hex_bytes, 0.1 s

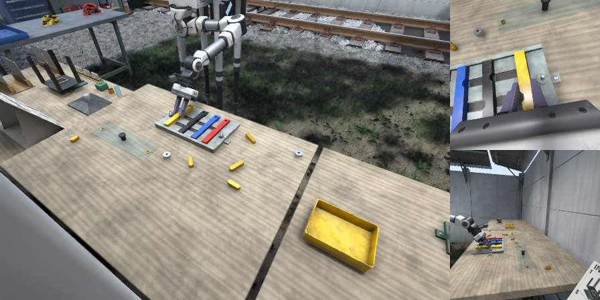R -214 574 837, -34 78 -53, -84 0 54, 24. Base. Camera 615, 0 70 72, 100 0 0

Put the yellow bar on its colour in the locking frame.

7F0801810800800800FF5800800800
